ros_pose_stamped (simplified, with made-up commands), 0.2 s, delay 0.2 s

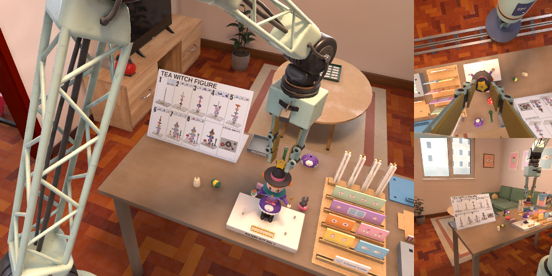R 569 -383 305, 0 0 -100, 31 95 0, 44. Camera -125 -415 956, 70 27 -66, 38 -93 3
pose: {position: {x: 0.5687, y: -0.3829, z: 0.3047}, orientation: {x: -0.156, y: -0.988, z: 0.001, w: 0.001}}
gripper: {position: 0.0436}

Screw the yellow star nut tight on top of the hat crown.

pose: {position: {x: 0.5683, y: -0.3852, z: 0.3047}, orientation: {x: 0.042, y: -0.999, z: 0.002, w: 0.001}}
